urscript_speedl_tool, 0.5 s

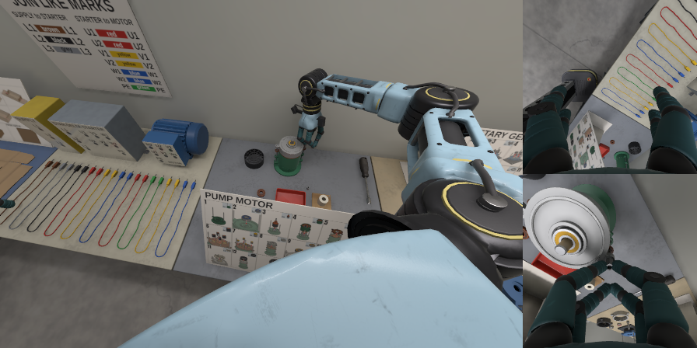R 190 522 480, 16 97 -18, 76 0 65, 4, tips 18 -11 130, 19 10 131, -19 6 131, -19 -4 130. L -495 331 75, 0 100 0, -44 0 90, 112, tips 19 66 131, 19 -66 131, -19 -66 131, -19 66 131. Base. Head -26 57. Camera 685, 0 84 54, 100 0 0

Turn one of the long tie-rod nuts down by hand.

speedl(in_tool([0.008, -0.023, -0.002, 0.35, -0.01, 1.43]), a=5) # right
rq_move(255) # right
set_thumb([0.000, -0.002, 0.001]) # right
set_index([0.000, 0.000, 0.000]) # right
set_middle([0.000, 0.000, 0.000]) # right
set_ring([0.000, 0.000, 0.000]) # right
speedl(in_tool([0.000, 0.000, 0.000, 0.00, 0.00, 0.00]), a=5) # left
rq_move(0) # left
set_thumb([0.000, 0.000, 0.000]) # left
set_index([0.000, 0.000, 0.000]) # left
set_middle([0.000, 0.000, 0.000]) # left
set_ring([0.000, 0.000, 0.000]) # left
set_base([0.000, 0.000, 0.000])
set_head([0.00, 0.00])
